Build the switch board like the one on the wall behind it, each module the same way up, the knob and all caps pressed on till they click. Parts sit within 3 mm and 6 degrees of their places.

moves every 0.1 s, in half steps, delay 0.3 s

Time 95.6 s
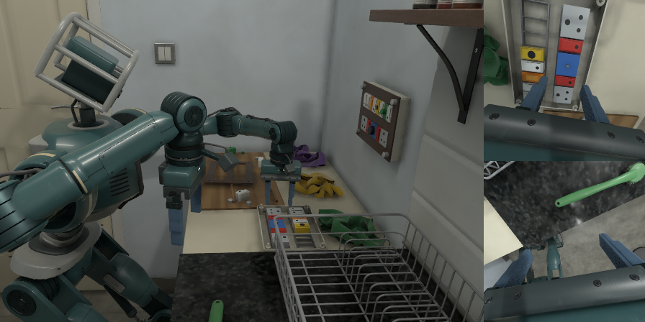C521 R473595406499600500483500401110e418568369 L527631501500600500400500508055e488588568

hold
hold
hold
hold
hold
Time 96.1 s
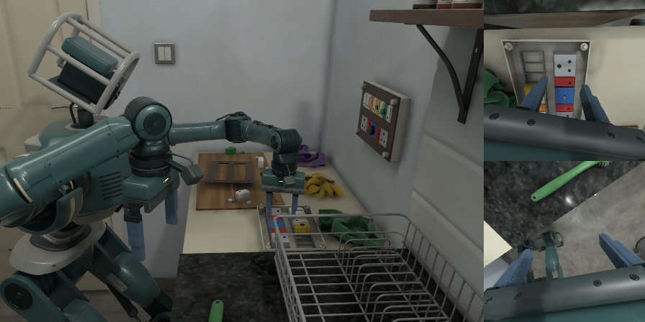C521 R463595397499600500472500404110e402568365 L527631485500600500402500519055e497588553

L496500509500496500504
L491500524500492500500
L481500546500486500500
L473502567500480500500
L462502590500474500500
L455502609500468500500
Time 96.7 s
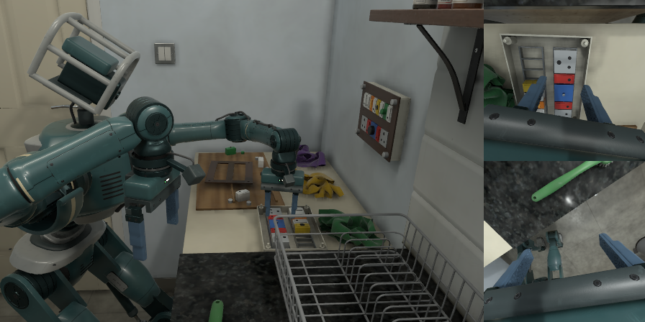C521 R464595397499600500473500404110e402568365 L526631488500600500401500516059e496588556

L451502619501464503500
L451502620501464503500e440502614
L448502622501464503500e428498612
L449500620502464501500
L453500615501466503500
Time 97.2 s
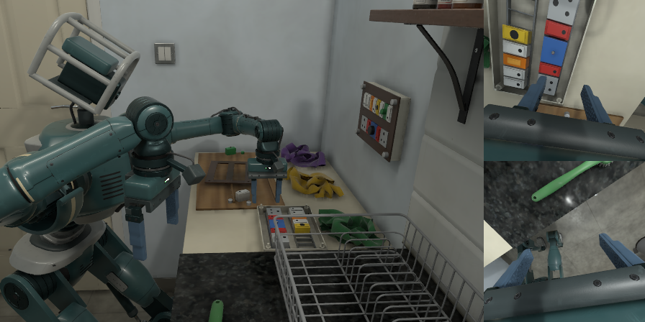C521 R463595397499600500473500404110e402568365 L517631512501600500400501491059e489591581

L457504604501470503500
L467510582499476502500
L476516557500482500500
L486518531502490501500
L495518513
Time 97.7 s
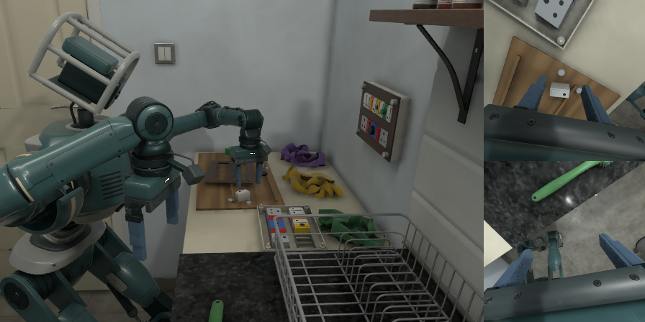C521 R463595397499600500473500404110e402568365 L504632542500600500408500461059e468592607

hold
L500504500
L500500500
hold
hold
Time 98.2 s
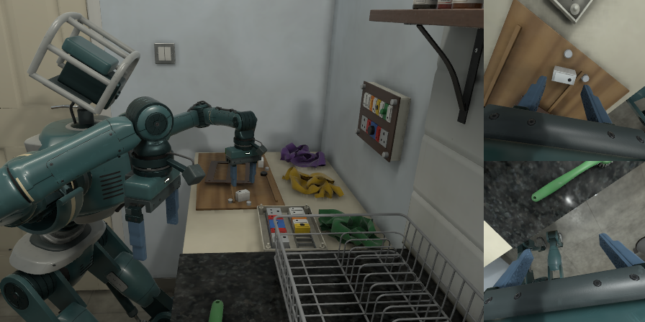C521 R464595397499600500473500404110e402568365 L501636550500600500412500453059e460593613

hold
L500510500
L500524500
L499540502
L499548502
L500540500
L500526500500500500460
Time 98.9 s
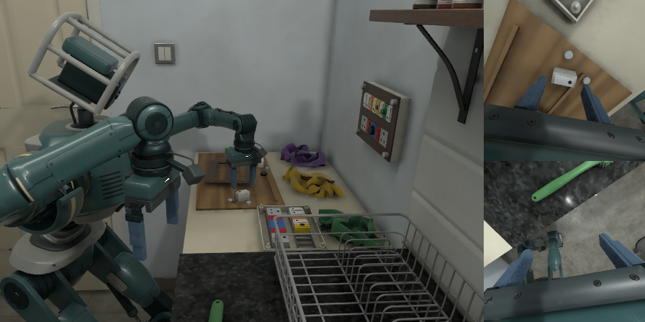C521 R463595397499600500473500404110e402568365 L501639550500600500412500453059e460594613

L500512500500500500460
L500504500500500500460
L500502500500500500460
L500500500500500500490
L500500500500500500490
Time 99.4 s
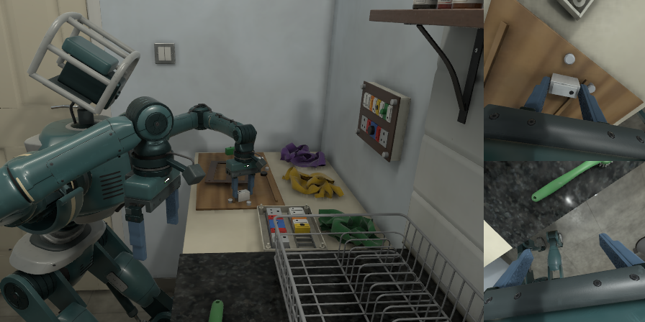C521 R463595397499600500473500404110e402568365 L501647550500600500412500453045e460595613

L500500500500500500490
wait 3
L502488501
L502472501
L501450496
L504436489500502500500
L521438465500508500500
L541454436500512500500e568482449
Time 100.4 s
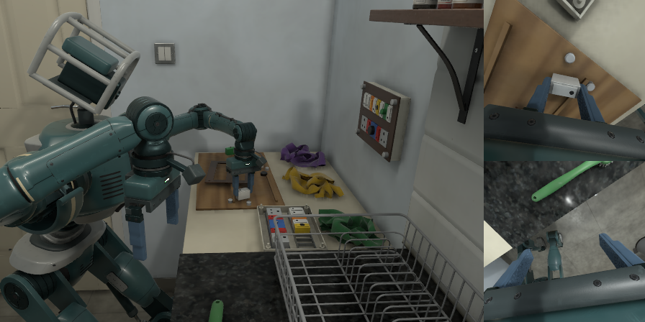C521 R464595397499600500473500404110e402568365 L501644550500600500412500453044e460595613

L558474408500516500500
L568488391500520500500
L572500382500522500500
L573502380499522497500
L575502381499520497500
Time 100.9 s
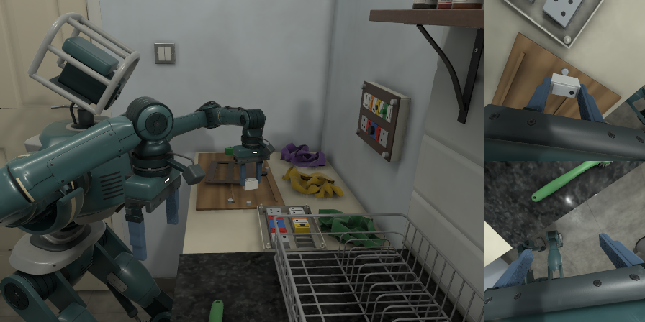C521 R464595397499600500473500404110e402568365 L509631538500600500408500460044e473591603

L574502382498520499500e555490375
L575504381498522499500e541486372
L574504382499522497500
L567506395499520497500
L557508410499516497500
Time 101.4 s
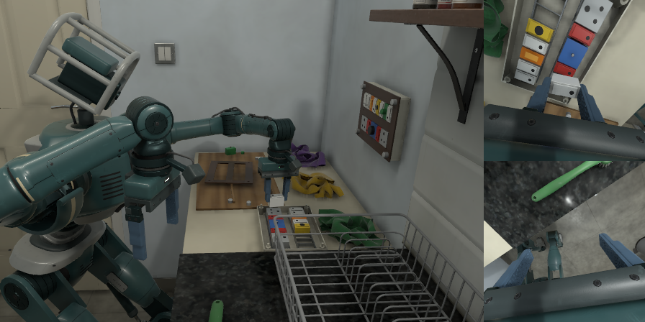C521 R464595397499600500473500404110e402568365 L528630507499600500402499478044e493589572

L542518434499512497500
L529528455501508498500
L518530479501504498500
L507524492
L503514499
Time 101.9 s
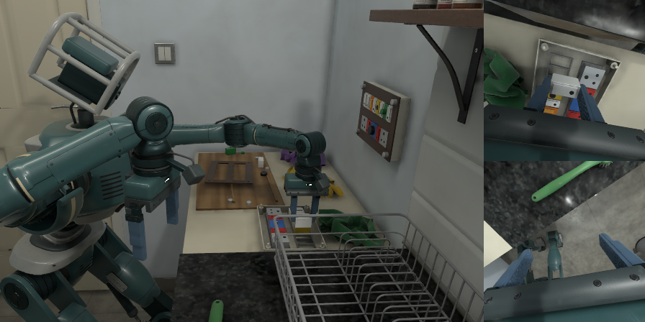C521 R463595397499600500473500404110e402568365 L543632481499600500400499495044e497588540

hold
hold
hold
hold
L500512500
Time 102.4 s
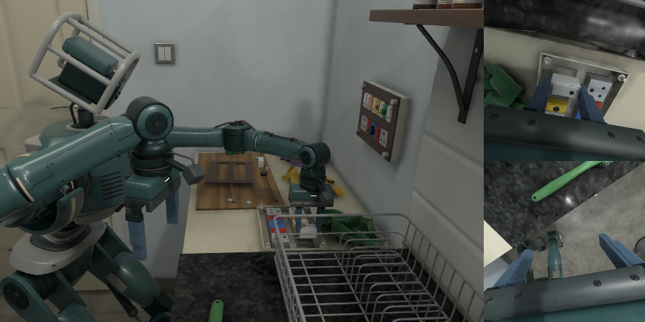C521 R464595397499600500473500404110e402568365 L545637478500600500400500496044e496590535

L500528500
L502540501
L502544501
L500538500
L500528500
L500512500
hold
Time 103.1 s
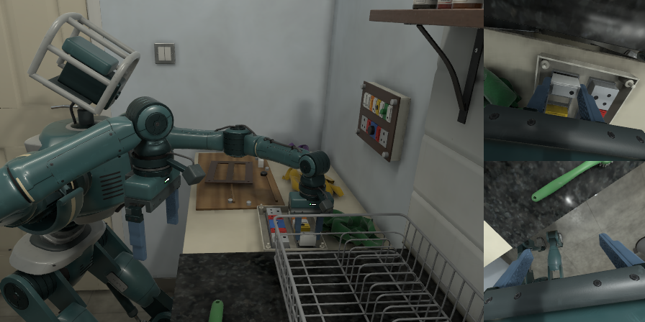C521 R464595397499600500473500404110e402568365 L545644478500600500400500496044e496594535

hold
L500504500500500500511
hold
hold
hold
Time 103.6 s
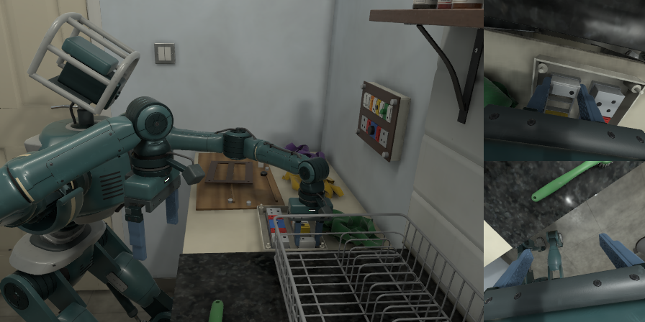C521 R463595397499600500473500404110e402568365 L545647478500600500400500496044e497596536

L500498500
L500486500
L500472500
L499452504500498500500e501472503
L496438511500494500504e502464511
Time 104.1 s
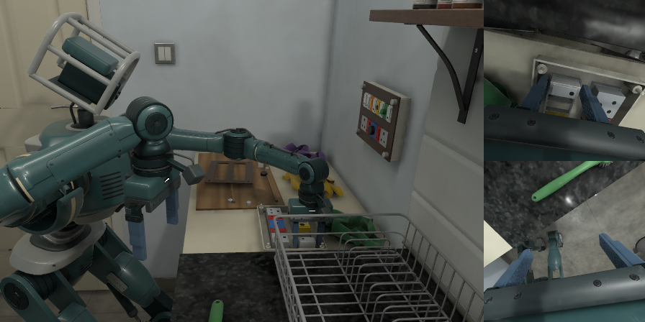C521 R463595397499600500473500404110e402568365 L545648478500600500400500496055e496596536

L487442540500478500500e502468552
L477462573500460500500
L469480606499442502500
L460490624499432502500
L456498635500426500500
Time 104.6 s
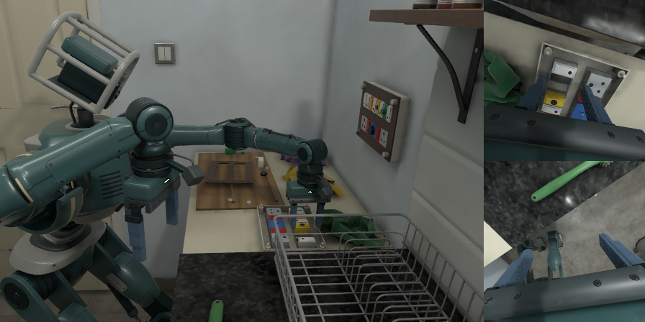C521 R463595397499600500473500404110e402568365 L543635484501600500401501485059e497590540

L455500637502424501500
L455500637501424503500e449500626
L456502635499424502500
L455500637500424500500
L455502637502424501500
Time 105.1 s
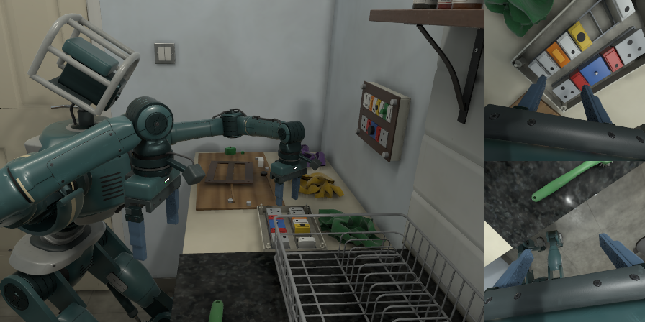C521 R464595397499600500473500404110e402568365 L533633517501600500428500430059e492591575

L458500636501424503500
L458500636499424502500
L455500637500424500500
L456500635502426501500
L456500635502426501500
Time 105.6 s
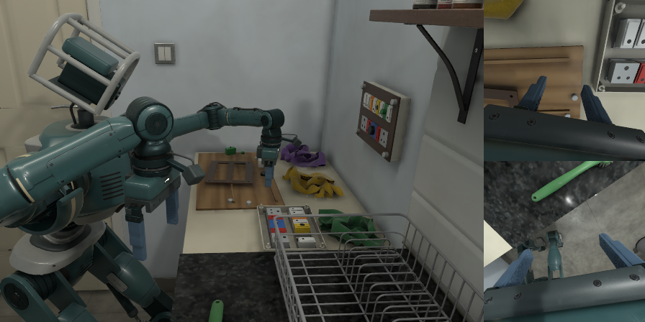C521 R464595397499600500473500404110e402568365 L522633552500600500489500401059e473592603

L457500633502426501500
L456500635502424501500
L456500635500426500500
L456500635500426500500
Re500498500 L457500633502426501500e436508512
